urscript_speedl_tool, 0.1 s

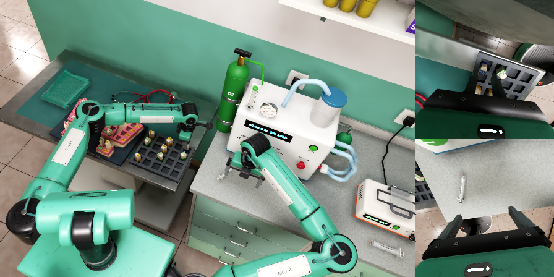R 236 992 542, 0 100 0, 93 0 -37, 110. L 29 1173 809, 0 100 -1, -23 -1 -97, 30. Camera 1248, 9 81 58, 99 -11 0

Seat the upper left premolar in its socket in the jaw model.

speedl(in_tool([0.000, 0.000, 0.000, 0.00, 0.00, 0.00]), a=5) # right
rq_move(0) # right
speedl(in_tool([0.008, -0.008, 0.003, 0.00, 0.00, 0.00]), a=5) # left
rq_move(184) # left
